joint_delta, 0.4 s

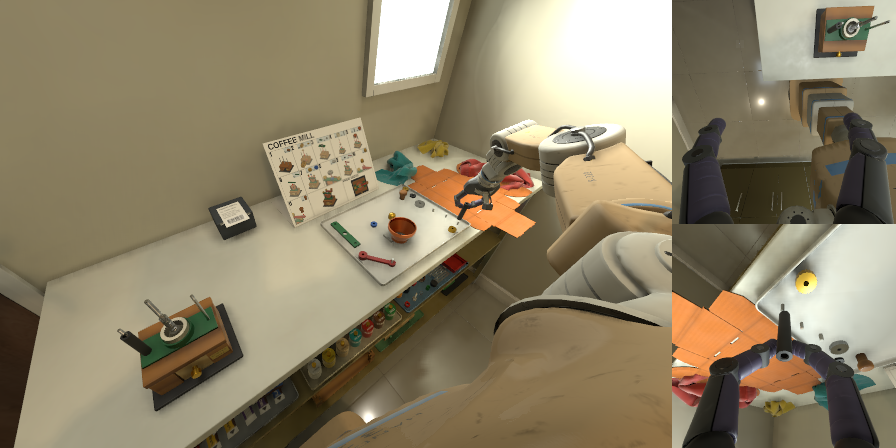R joints 93 71 -121 38 -48 16 23, 359 -788 93, 28 -27 -92, 70 71 0, 7, tips 0 -12 145, 0 11 146. L joints 170 22 -143 100 -77 65 -130, 317 297 438, 0 0 -100, 0 -100 0, 126, tips 0 75 146, 0 -74 147. Torso joints 517. Base. Head -36 42. Camera 88 -52 593, 60 -43 -67, -58 -81 0

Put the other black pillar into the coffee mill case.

R646610564821367306489493t500510495i500486494 L499500500499500500500500 B500500500
